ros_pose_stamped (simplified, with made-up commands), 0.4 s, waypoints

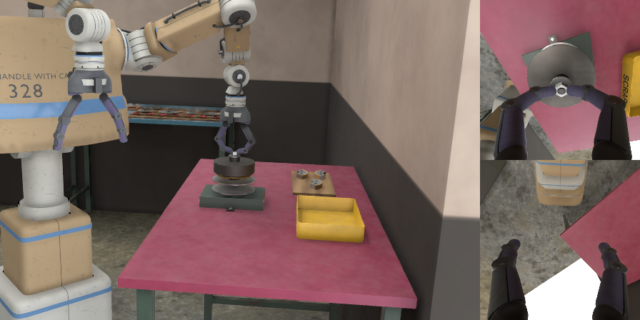R 284 7 280, 0 0 -100, 0 100 0, 126, tips 0 -74 146, 0 74 147. L 128 534 152, 0 0 -100, 87 49 0, 14, tips 0 18 129, 0 -13 130. Base. Camera 1329 -482 513, -73 64 -23, 65 76 3
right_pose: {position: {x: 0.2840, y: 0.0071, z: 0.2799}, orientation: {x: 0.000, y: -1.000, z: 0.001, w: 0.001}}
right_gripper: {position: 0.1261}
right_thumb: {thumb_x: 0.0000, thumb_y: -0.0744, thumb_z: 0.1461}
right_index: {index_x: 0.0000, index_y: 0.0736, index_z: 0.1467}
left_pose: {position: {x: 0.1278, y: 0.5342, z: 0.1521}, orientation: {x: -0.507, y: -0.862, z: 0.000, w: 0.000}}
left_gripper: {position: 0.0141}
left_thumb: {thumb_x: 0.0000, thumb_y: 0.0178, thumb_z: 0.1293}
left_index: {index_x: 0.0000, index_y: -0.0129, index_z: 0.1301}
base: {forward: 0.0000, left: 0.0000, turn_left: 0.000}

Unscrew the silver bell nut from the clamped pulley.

right_pose: {position: {x: 0.2843, y: 0.0071, z: 0.2798}, orientation: {x: 0.000, y: -1.000, z: 0.000, w: 0.000}}
left_pose: {position: {x: 0.1294, y: 0.5339, z: 0.1525}, orientation: {x: -0.068, y: -0.998, z: 0.001, w: 0.000}}
left_gripper: {position: 0.0003}
left_thumb: {thumb_x: 0.0000, thumb_y: 0.0114, thumb_z: 0.1261}
left_index: {index_x: 0.0000, index_y: 0.0001, index_z: 0.1242}
